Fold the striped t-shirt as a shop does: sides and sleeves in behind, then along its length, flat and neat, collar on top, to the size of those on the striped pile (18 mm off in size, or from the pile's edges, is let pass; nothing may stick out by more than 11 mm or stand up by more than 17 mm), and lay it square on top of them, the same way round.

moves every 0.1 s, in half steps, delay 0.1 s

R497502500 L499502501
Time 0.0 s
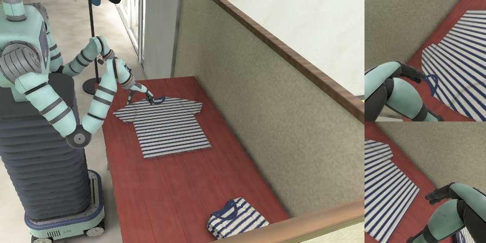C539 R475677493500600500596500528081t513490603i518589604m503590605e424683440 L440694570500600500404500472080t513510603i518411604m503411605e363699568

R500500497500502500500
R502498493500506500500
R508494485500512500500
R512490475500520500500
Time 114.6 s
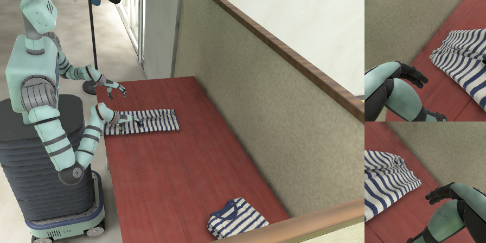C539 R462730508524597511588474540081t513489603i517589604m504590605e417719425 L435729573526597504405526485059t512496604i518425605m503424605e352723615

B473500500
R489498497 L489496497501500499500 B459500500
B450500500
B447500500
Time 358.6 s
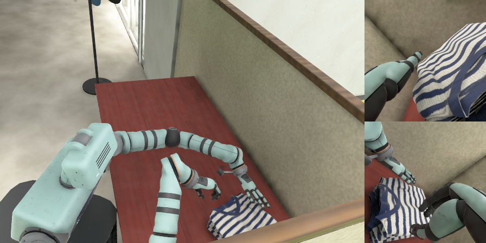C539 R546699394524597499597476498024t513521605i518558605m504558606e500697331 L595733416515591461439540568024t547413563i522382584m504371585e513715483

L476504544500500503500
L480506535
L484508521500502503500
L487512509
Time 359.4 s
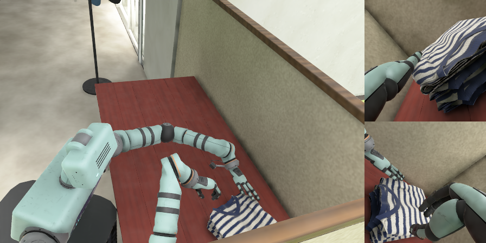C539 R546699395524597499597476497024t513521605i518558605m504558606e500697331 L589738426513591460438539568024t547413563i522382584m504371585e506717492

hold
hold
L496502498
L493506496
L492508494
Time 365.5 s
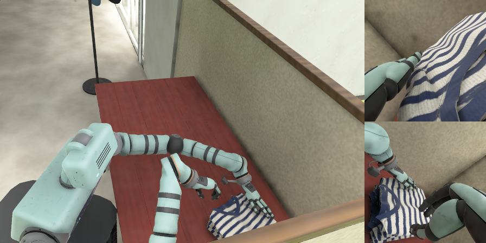C539 R546699395524597499597476497024t513521605i518558605m504558606e500697331 L600739408513591461438539569025t547413563i523379581m504371586e516718474

L494510497
L494510497
L494510497
L496512498
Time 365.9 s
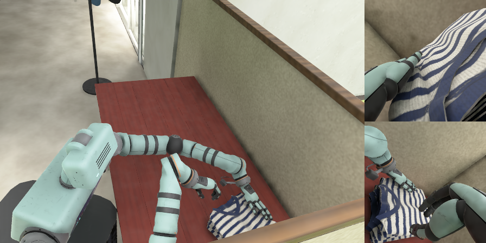C539 R546699395524597499597476498024t513521605i518558605m504558606e500697331 L599742408513591461438539569025t547413563i523379581m504371586e516719474

L496512498
L496512498
L497510497
L499508499
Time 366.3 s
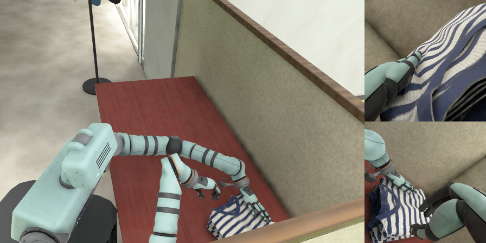C539 R546699395524597499597476498024t513521605i518558605m504558606e500697331 L599744407513591461438539569025t547413563i523379581m504371585e515721474

L497506500
hold
Li500501501
L499502499
Lm500501502
hold
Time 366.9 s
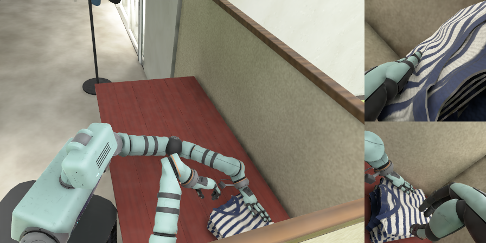C539 R546699394524597499597476497024t513521605i518558605m504558606e500697331 L599745407513591460439539569025t547413563i523379581m504370585e515721474

Li500501502m500502502
Lm500502502
Li500502502m500502502
Li500501501
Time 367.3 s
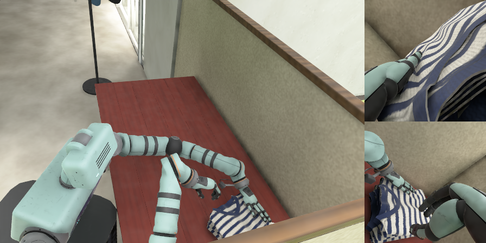C539 R546699395524597499597476498024t513521605i518558605m504558606e500697331 L599745407513591460439539569025t547413563i523379581m504371585e515721474

L497500500
L499488499i500502501m500502502
L499474499500500503500
L503466497
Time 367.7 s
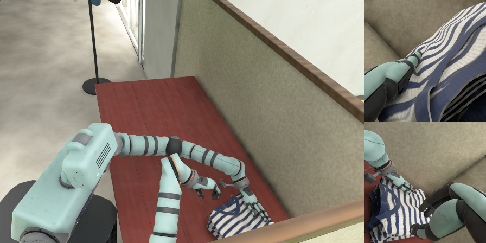C539 R546699395524597499597476497024t513521605i518558605m504558606e500698331 L599744407513591461438539569024t547413563i522380581m504371586e515721474

L507466493i500499500m500499499
L516474485i500499500
L526484478i500499499
L528494474
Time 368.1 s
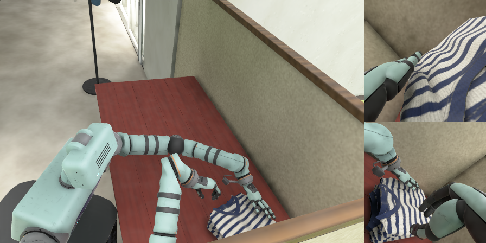C539 R546699395524597499597476497024t513521605i518558605m504558606e500697331 L601737406512591460438538569024t547413563i522380582m504372586e518717471

L523504475
L513512482
L503514489
L499510496
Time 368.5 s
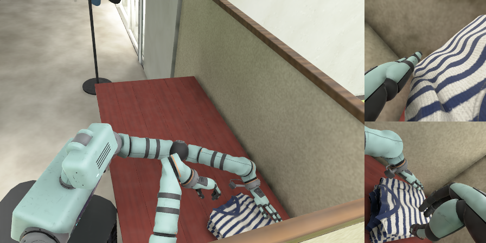C539 R546699394524597499597476497024t513521605i518558605m504558606e500697331 L607737401512591460438538569024t547413563i522380581m504371586e521714461

hold
hold
hold
L497504500
L496508498500498497500
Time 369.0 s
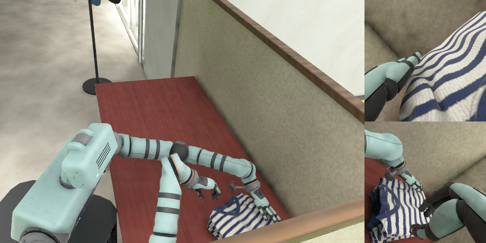C539 R546699394524597499597476497024t513521605i518558605m504558606e500697331 L607738400512591460438538569024t547413563i523380581m504371586e521715460

L494510497
L494510497
L494510497
L494510497
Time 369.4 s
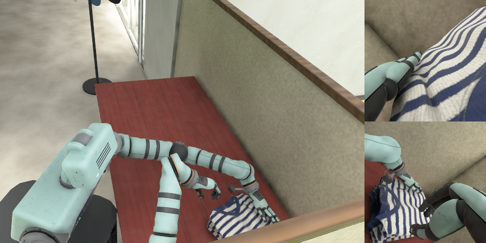C539 R546699394524597499597476497024t513521605i518558605m504558606e500697331 L606741400514591461438539568024t547413563i523380581m504371586e520717461

L494510497
L494510497
L496512498
L496512498
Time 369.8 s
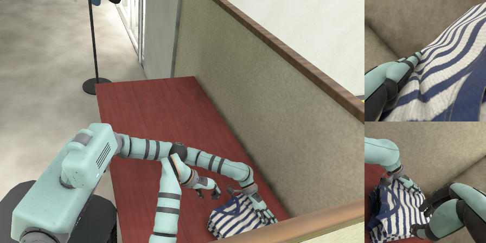C539 R546699394524597499597476497024t513521605i518558605m504558606e500697331 L606743399514591461438539568025t547413563i522379581m504371586e520718461

L496510498
L497508500
L497506500i500500501
hold
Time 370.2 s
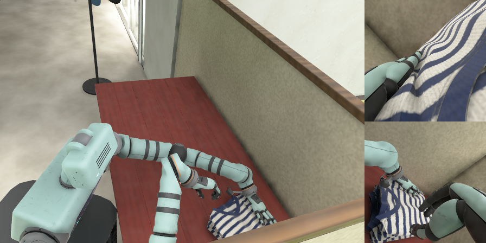C539 R546699394524597499597476498024t513521605i518558605m504558606e500697331 L606745399514591460438539568025t547413563i522379580m504371586e520719461

hold
Li500502502
hold
hold
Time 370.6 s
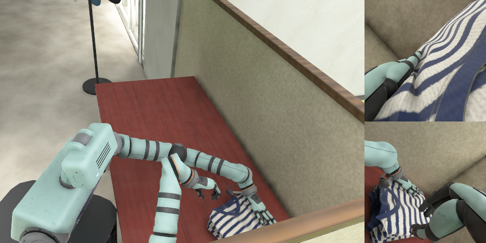C539 R546699394524597499597476498024t513521605i518558605m504558606e500697331 L606745399514591460438539568025t547413563i522379581m504371585e520719461

hold
L499496499
L499486499
L497476500
L497468500501502501500e503474500
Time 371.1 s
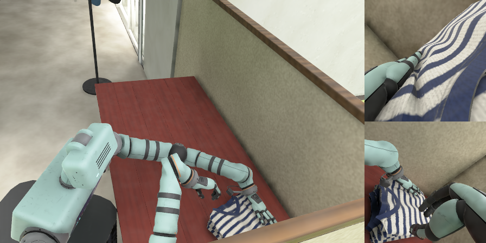C539 R546699394524597499597476497024t513521605i518558605m504558606e500697331 L606744399514591460438539568025t547413563i522379581m504371585e520719461

L494468500
L493474501i500500499
L490480510
L485482517
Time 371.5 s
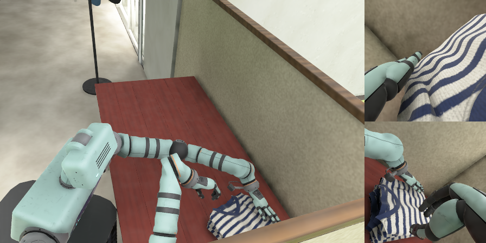C539 R546699394524597499597476497024t513521605i518558605m504558606e500697331 L605737400513591461438538569024t547413563i522380582m504371586e521714462

L481484523i500499500
L478486529i500500501
L473490536i500500501
L472492537
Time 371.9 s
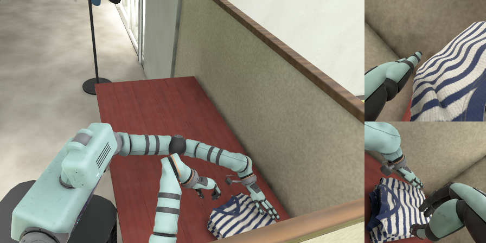C539 R546699394524597499597476498024t513521605i518558605m504558606e500697331 L602733405513591461438538569025t547413563i522379581m504371586e519714470

L478496529
L485500519
hold
hold
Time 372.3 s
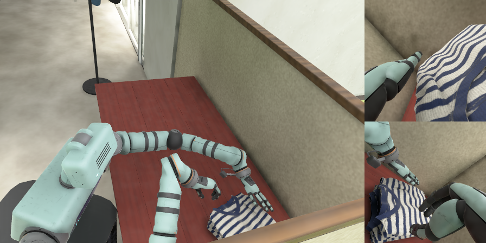C539 R546699395524597499597476498024t513521605i518558605m504558606e500697331 L597732412513591461438538569025t547413563i522379582m504371586e515714478

L497500500
hold
hold
L498494504
L502484511503500500500
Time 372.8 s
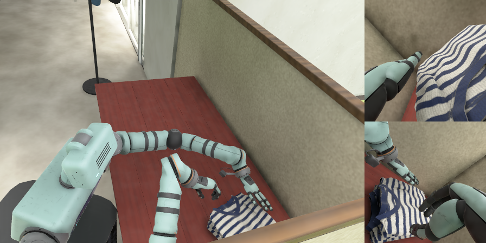C539 R546699395524597499597476498024t513521605i518558605m504558606e500697331 L597732412513591461438538569025t547413563i522379582m504371586e515714479

L506472521507500499500
L508460529509500497500
L506454533510500499500
L507452534510500499500
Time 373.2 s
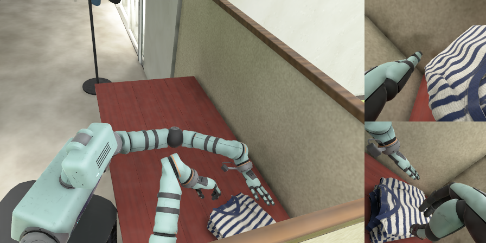C539 R546699395524597499597476498024t513521605i518558605m504558606e500697331 L599726417513593465438536570025t547413563i522379582m504371586e516710479

L509454536510500499500
L507454534510500499500
L509454533511500498500
L509454533511500498500
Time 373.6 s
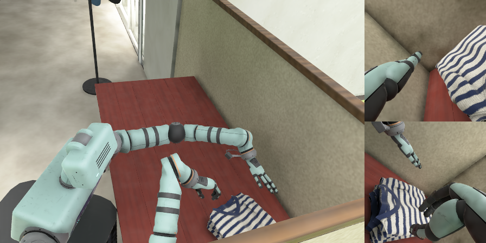C539 R546699395524597499597476497024t513521605i518558605m504558606e500697331 L601716425514595471439531573025t547413563i522379582m504371586e517703478

L509454533510500499500
L507458531509502497500
L504468521507500499500
L500480514506500500500
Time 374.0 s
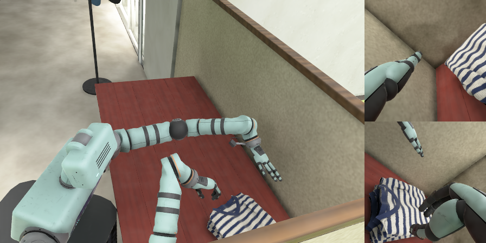C539 R546699395524597499597476497024t513521605i518558605m504558606e500697331 L604706433515596478440526576025t547413563i522379582m504371586e518695475

L498490507
hold
hold
hold
L496504498497498503500
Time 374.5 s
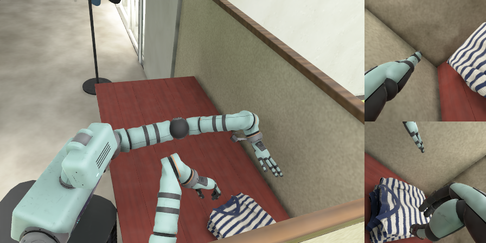C539 R546699395524597499597476498024t513521605i518558605m504558606e500697331 L604703435515597481440524576025t547413563i522379582m504371586e519692473

L493506496493498507500
L492508494488498511500
L490514493485498514500
L489516491482498516500
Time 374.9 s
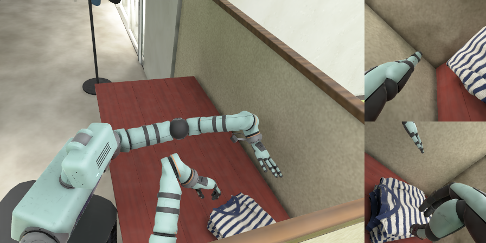C539 R546699395524597499597476498024t513521605i518558605m504558606e500697331 L603704434510597476438525574025t547413563i522379582m504371586e519693473

L486516491480498519500
L486518491478498521500
L486520491478498521500
L486520491478496521500
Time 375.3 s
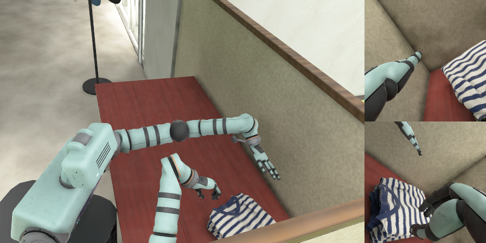C539 R546699395524597499597476498024t513521605i518558605m504558606e500697331 L601708432497592461433527569025t547413563i522379582m504371586e519696472

L486520491478496521500
L486518491478498521500
L485520490478498521500
L485520490478498521500
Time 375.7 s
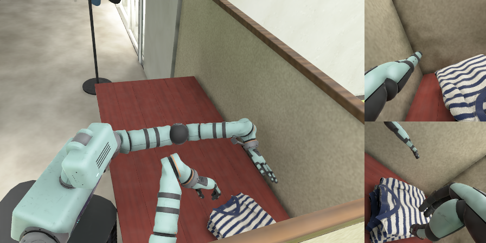C539 R546699395524597499597476498024t513521605i518558605m504558606e500697331 L598712430484583446427526563025t547413563i522379582m504371586e519700473

L486520491479498522500
L486520491479496522500
L485520490478496521500e496538498
L483520491478498521500e497542494
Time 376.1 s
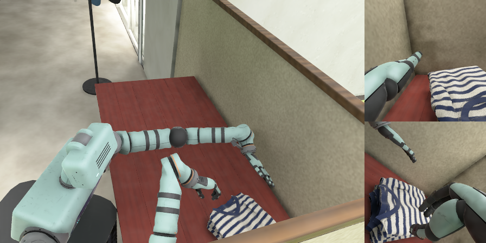C539 R546699394524597499597476498024t513521605i518558605m504558606e500697331 L595715427472569433421524557025t547413563i522379582m504371586e518706473

L485520490478498521500e496540496
L485522490478496521500e496540498
L485520490478496521500e492538497
L485520490478498521500e493538493
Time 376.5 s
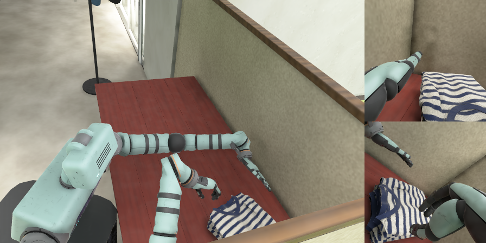C539 R547699394524597499597476497024t513521605i518558605m504558606e500697331 L592720425464551422416520551025t547413563i522379582m504371586e517715474

L485520490480498519500e492540491
L486520488481498518500e492538491
L488516493484498515500e492528494
L489512494487498512500e493522496
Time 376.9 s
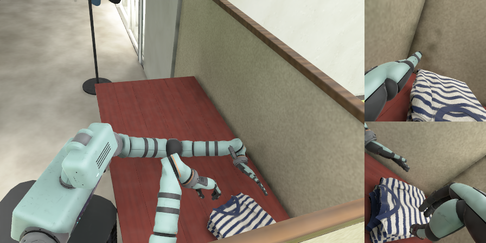C539 R547699395524597499597476498024t513521605i518558605m504558606e500697331 L589723422460533415413515547025t547413563i522379582m504371586e515724473

L492508494491500508500e497514497
L493506496496500504500e500508497
hold
L497500500500500500500
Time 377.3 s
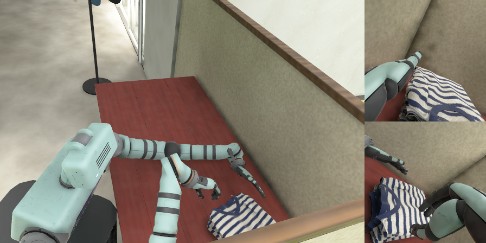C539 R546699395524597499597476498024t513521605i518558605m504558606e500698331 L588725422458524412412512545025t547413563i522379582m504371586e513728473

hold
hold
L497500497
Le502510482
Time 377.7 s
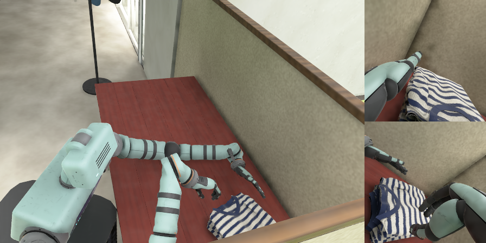C539 R546699395524597499597476498024t513521605i518558605m504558606e500697331 L588725422458523412412512545025t547413563i522379582m504371586e513728472

Le505518465
Le506518456
Le509512454
Le509506451
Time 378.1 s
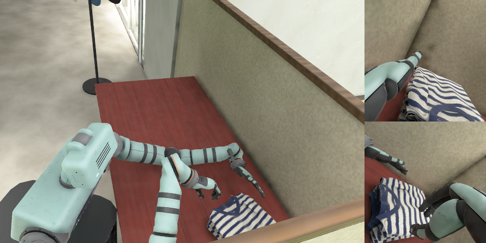C539 R546699395524597499597476497024t513521605i518558605m504558606e500697331 L588725422458523412412512545025t547413563i522379582m504371586e514732466

Le510500449
L497498500e511494451
Le513488452
Le511482454
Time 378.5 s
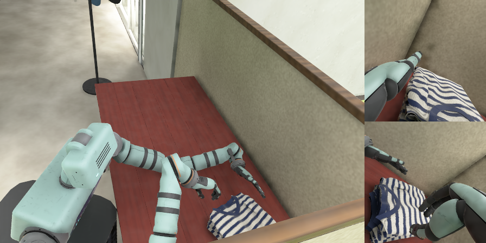C539 R546699395524597499597476497024t513521605i518558605m504558606e500697331 L588725422458523412412512545025t547413563i522379582m504371586e516732456

Le513476455
L497500500e513470458
Le512464464
Le512460469
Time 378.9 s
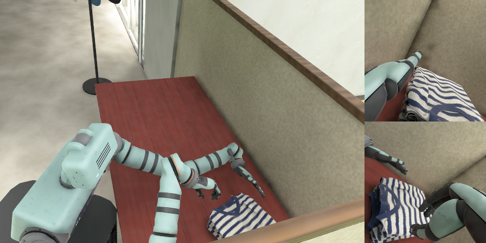C539 R546699394524597499597476497024t513521605i518558605m504558606e500697331 L588725422458523412412512545025t547413563i522379582m504371586e518728445

Le511456473
Le511454479
Le509454486
L496500498e507466493
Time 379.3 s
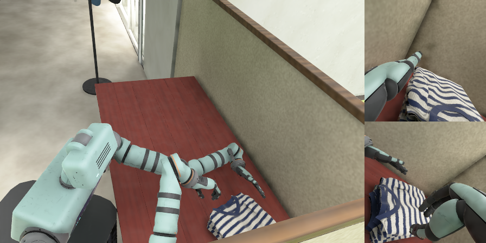C539 R546699394524597499597476497024t513521605i518558605m504558606e500697331 L588725422458523412412512545025t547413563i522379582m504371586e521718439

hold
hold
hold
L497504500
L497510500
